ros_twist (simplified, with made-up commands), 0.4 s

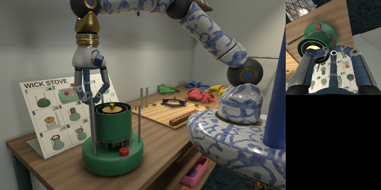R 376 424 252, 0 0 -100, 77 64 0, 10, tips 0 -12 146, 12 7 146, -11 7 146. Base. Camera -51 717 394, 60 -76 -25, -78 -63 1

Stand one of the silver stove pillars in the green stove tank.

twist: {linear: {x: 0.000, y: 0.001, z: -0.109}, angular: {x: 0.00, y: 0.00, z: 0.00}}
gripper: {position: 0.000}
thumb: {thumb_x: 0.000, thumb_y: 0.000, thumb_z: 0.000}
index: {index_x: 0.000, index_y: 0.000, index_z: 0.000}
middle: {middle_x: 0.000, middle_y: 0.000, middle_z: 0.000}
cmd_vel: {linear: {x: 0.000, y: 0.000}, angular: {z: 0.000}}
